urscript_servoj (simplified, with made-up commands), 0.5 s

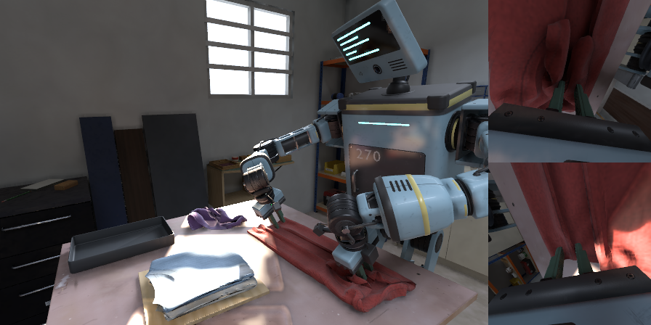R joints 77 33 -78 85 93 -104 -37, 405 -190 909, -48 1 -88, 88 0 -48, 23. L joints 94 26 -104 80 110 -91 -39, 415 152 915, -50 1 -87, -87 0 50, 20. Torso joints 499. Base. Camera 976 456 1330, -53 -82 -22, -83 55 -2
right: servoj([1.3432, 0.5816, -1.3622, 1.4911, 1.6145, -1.8108, -0.6532])
right: rq_move(202)
left: servoj([1.6454, 0.4551, -1.8128, 1.3910, 1.9181, -1.5797, -0.6816])
left: rq_move(209)
set_torso([0.499])
set_base([0.000, 0.000, 0.0000])

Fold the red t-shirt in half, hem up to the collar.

right: servoj([1.4149, 0.6572, -1.3121, 1.7079, 1.5342, -1.7700, -0.3789])
right: rq_move(185)
left: servoj([1.7703, 0.5158, -1.7861, 1.5754, 1.8048, -1.5060, -0.6455])
left: rq_move(186)
